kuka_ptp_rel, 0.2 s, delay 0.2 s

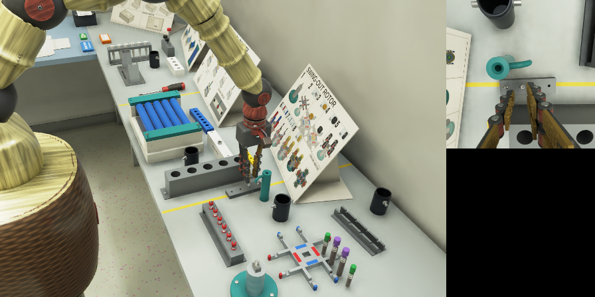R joints -4 38 34 73 0 34 -89, 665 46 70, 0 0 -100, -100 -5 0, 22. Torso joints 338. Base. Camera 205 -851 886, 31 75 -59, 93 -36 3

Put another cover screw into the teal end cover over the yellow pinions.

PTP_REL {A1 0.05, A2 1.46, A3 0.17, A4 -0.87, A5 0.00, A6 -0.76, A7 -0.05}
